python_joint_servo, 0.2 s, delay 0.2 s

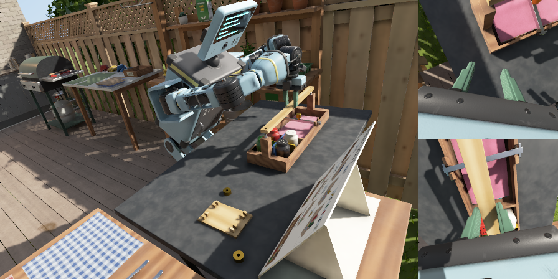R joints 134 5 -82 77 98 -101 -17, 518 30 973, 0 0 -100, 100 1 0, 29. L joints 122 89 -65 137 102 -82 15, 391 328 971, 35 -24 -91, -57 -82 0, 50. Torso joints 318. Base. Camera 966 -983 1425, -61 64 -47, 77 62 -17
right.servo_j([2.331, 0.085, -1.427, 1.346, 1.719, -1.763, -0.290])
right.gripper.move(0.029)
left.servo_j([2.132, 1.556, -1.129, 2.388, 1.776, -1.440, 0.268])
left.gripper.move(0.050)
torso.move(0.318)
base.move(0.000, 0.000, 0.000)

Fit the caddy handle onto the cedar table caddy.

right.servo_j([2.324, 0.086, -1.430, 1.351, 1.713, -1.758, -0.288])
right.gripper.move(0.000)
